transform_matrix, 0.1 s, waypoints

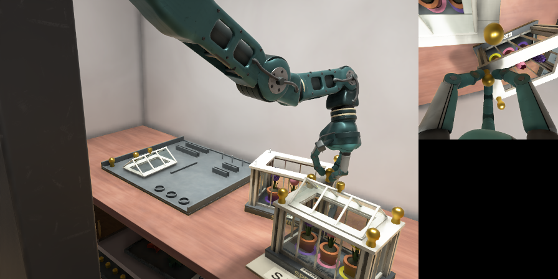R 589 -170 185, 15 17 -97, 64 73 23, 19, tips 0 -17 152, 14 8 152, -17 10 152. Base. Camera -274 -434 573, 74 58 -34, 62 -78 2
matrix: -0.754 0.639 0.152 0.589 0.657 0.734 0.170 -0.170 -0.003 0.228 -0.974 0.185; gripper: 0.019; thumb: 0.000 -0.017 0.152; index: 0.014 0.008 0.152; middle: -0.017 0.010 0.152
base: 0.000 0.000 0.000

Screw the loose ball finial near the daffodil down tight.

matrix: -0.124 0.965 0.229 0.589 0.992 0.119 0.034 -0.169 0.006 0.232 -0.973 0.185; gripper: 0.005; thumb: 0.000 -0.010 0.149; index: 0.006 0.004 0.148; middle: -0.006 0.003 0.147
